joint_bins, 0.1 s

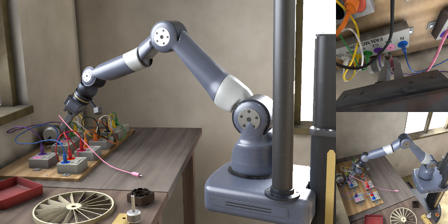R joints -1 54 55 15 37 -27, 775 42 103, 57 16 -81, -31 95 -3, 11. Torso joints 428. Base. Camera -314 1203 458, 48 -86 -20, -88 -48 -4

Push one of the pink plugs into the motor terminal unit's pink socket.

128 130 127 130 127 127 0 128 128 128 128
